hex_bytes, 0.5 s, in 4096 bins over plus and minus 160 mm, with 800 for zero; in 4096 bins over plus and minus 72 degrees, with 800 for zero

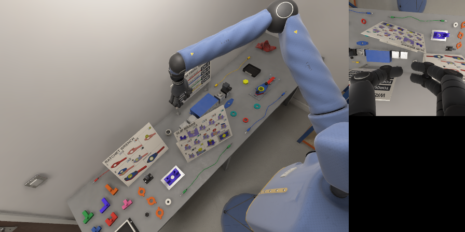R -86 933 671, 0 100 0, -74 0 -67, 16, tips 0 -20 158, 15 18 160, -15 18 160. Base. Camera 2245, -12 85 52, 99 14 0

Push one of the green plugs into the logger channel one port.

7C48338B18058147B8E51800800800800800800800800800800800800
